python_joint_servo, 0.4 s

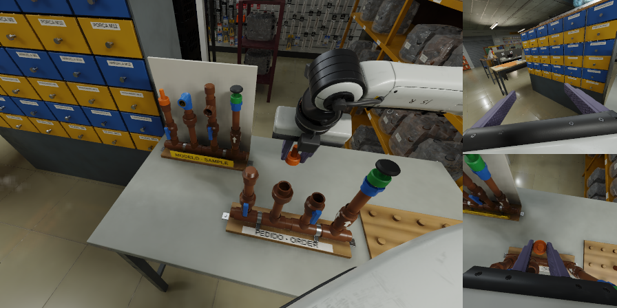R joints 92 69 -86 134 -107 98 99, 402 -318 248, 31 -22 -93, -59 -81 -1, 35. L joints -38 21 40 134 -141 29 1, 416 485 243, 96 20 -21, 21 -98 0, 128. Torso joints 395. Base. Head -24 45. Camera 144 -33 607, 65 -29 -71, -41 -91 0
right.servo_j([1.609, 1.210, -1.499, 2.342, -1.871, 1.704, 1.731])
right.gripper.move(0.035)
left.servo_j([-0.664, 0.360, 0.694, 2.332, -2.467, 0.512, 0.015])
left.gripper.move(0.128)
torso.move(0.395)
base.move(0.000, 0.000, 0.000)
head.move(-0.417, 0.786)

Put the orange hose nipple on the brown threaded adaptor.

right.servo_j([1.764, 0.866, -1.522, 2.316, -1.689, 1.809, 2.042])
right.gripper.move(0.000)
left.servo_j([-0.666, 0.360, 0.694, 2.330, -2.462, 0.508, 0.010])
head.move(-0.415, 0.785)
